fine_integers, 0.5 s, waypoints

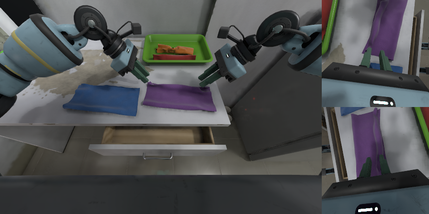R 543 -157 196, 3 57 -82, 100 -6 0, 24. L 565 58 196, -3 -57 -82, -100 5 0, 24. Base. Head 0 57. Camera 233 -1 500, 54 0 -84, 0 -100 0
54341,-15689,19626,-19328,-18231,-6064,2371,56499,5800,19615,18230,-19143,5687,2372,0,0,0,-22,10011

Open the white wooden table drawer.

54319,-15625,19638,-19342,-18242,-6060,2371,56450,5888,19591,18230,-19143,5687,2372,-4678,6366,-25,-41,9991
